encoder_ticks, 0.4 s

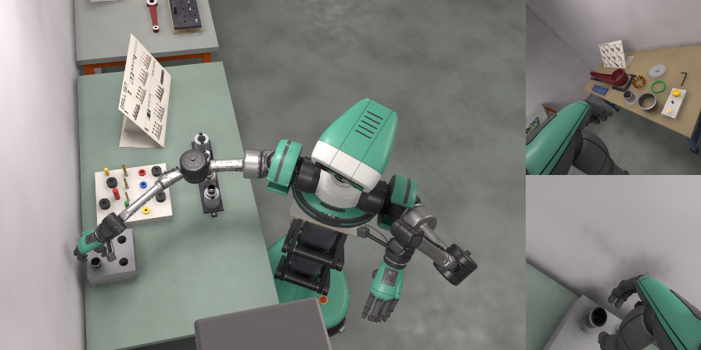R joints 80 76 -78 52 -117 59 -136, 475 -740 148, -1 0 -100, 49 -87 -1, 46, tips 15 16 124, 23 78 125, 7 77 125, -10 40 66, -21 39 60. L joints 118 37 -57 92 81 -115 50, 437 153 539, 0 0 -100, -100 0 0, 96, tips 15 12 123, 21 -106 124, 4 -106 125, -13 -107 122, -28 -104 102. Torso joints 315. Base. Camera 966 -86 1834, -52 -10 -85, -31 95 8
2958,2911,1162,2643,716,2722,500,46,15,16,124,23,78,125,7,77,125,-10,40,66,-21,39,60,3396,2474,1396,3098,2966,737,2617,96,15,12,123,21,-106,124,4,-106,125,-13,-107,122,-28,-104,102,315,0,0,2048

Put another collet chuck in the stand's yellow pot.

2960,2905,1163,2636,715,2724,498,46,15,16,124,23,78,125,7,78,125,-10,40,65,-21,39,60,3396,2474,1396,3098,2966,737,2617,96,15,12,123,21,-106,124,4,-106,125,-13,-107,122,-28,-104,102,315,0,0,2048
